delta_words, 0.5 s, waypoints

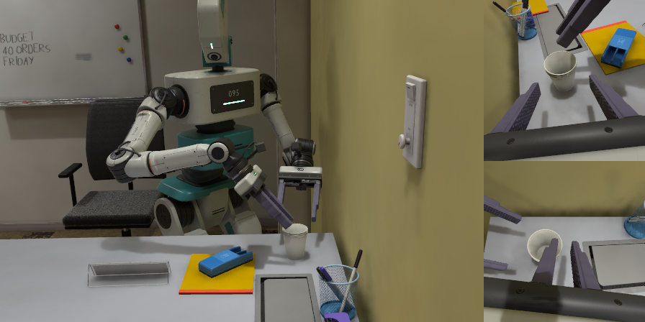R 102 510 1241, 65 74 -15, -23 0 -97, 23. L 138 537 1343, -18 57 -80, -97 0 22, 88. Camera 1381, -1 26 96, 100 4 0

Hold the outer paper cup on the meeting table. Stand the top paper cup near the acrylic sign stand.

R right 14 down 11 near 1 tipaway 0 close 4 L left 3 down 23 near 22 tipaway 0 close 4
